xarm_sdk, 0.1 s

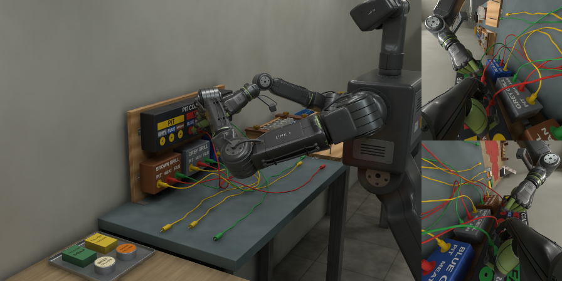R 646 -113 201, 70 3 -71, -3 100 1, 3, tips 18 34 106, 19 58 108, 7 45 63, -10 43 56, -22 42 51. L 641 47 202, 70 -3 -72, 4 100 0, 3, tips 18 -34 106, 18 -58 108, 7 -45 63, -10 -43 56, -22 -42 51. Base. Camera -276 1438 653, 50 -82 -28, -85 -52 0
right.set_servo_cartesian([646.0, -113.3, 201.5, 179.2, 44.8, -178.8])
right.set_gripper_position(26)
right.move_thumb(18.5, 33.7, 106.1)
right.move_index(19.4, 58.0, 108.1)
right.move_middle(6.5, 45.2, 62.6)
right.move_ring(-9.7, 42.6, 55.9)
right.move_little(-21.9, 41.9, 51.0)
left.set_servo_cartesian([641.4, 47.0, 201.7, 179.9, 44.2, 177.4])
left.set_gripper_position(27)
left.move_thumb(18.0, -33.7, 106.2)
left.move_index(18.4, -58.3, 108.1)
left.move_middle(6.5, -45.1, 62.6)
left.move_ring(-10.1, -42.6, 55.9)
left.move_little(-21.8, -42.0, 50.9)
base.move(0.0, 0.0, 0.0)

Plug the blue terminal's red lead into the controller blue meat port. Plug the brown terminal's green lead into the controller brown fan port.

right.set_servo_cartesian([648.1, -113.6, 200.3, 179.2, 44.7, -179.0])
right.set_gripper_position(0)
right.move_thumb(20.5, 52.7, 95.2)
right.move_index(22.4, 40.0, 96.1)
right.move_middle(6.5, 44.4, 63.2)
right.move_ring(-10.7, 42.6, 56.9)
right.move_little(-21.3, 41.1, 51.6)
left.set_servo_cartesian([643.6, 46.8, 201.5, 180.0, 44.2, 177.4])
left.set_gripper_position(0)
left.move_thumb(19.0, -50.7, 96.2)
left.move_index(21.4, -42.3, 97.1)
left.move_middle(6.6, -44.8, 62.8)
left.move_ring(-10.0, -42.6, 56.9)
left.move_little(-21.2, -41.2, 51.2)
base.move(0.1, 0.0, 0.0)
